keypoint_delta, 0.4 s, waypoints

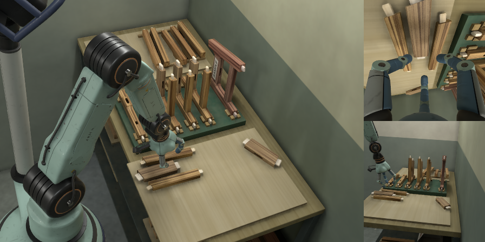R 33 1210 998, 19 95 25, 12 -27 96, 58, tips 0 -37 147, 33 18 147, -32 19 147. Base. Camera 1315, 5 72 69, 100 -7 0

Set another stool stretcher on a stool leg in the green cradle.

R518515478494494457430531448t500501500i500500500m500500500
